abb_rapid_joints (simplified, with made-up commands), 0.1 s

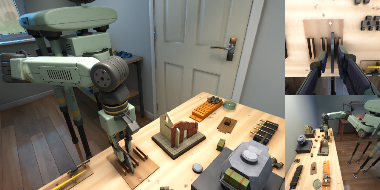R joints 80 109 -84 104 -70 91 32, 657 -206 79, 0 0 -100, -12 -99 0, 22. Torso joints 590. Camera 961 -397 444, -64 61 -46, 71 70 -7
MoveAbsJ [80.4,108.9,-84.2,104.5,-70.3,90.7,32.0], v10, fine, tool0;
g_MoveTo 22.0;
Set_torso [590.1];

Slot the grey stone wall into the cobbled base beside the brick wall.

MoveAbsJ [80.4,107.9,-85.5,105.5,-71.6,89.4,32.5], v150, fine, tool0;
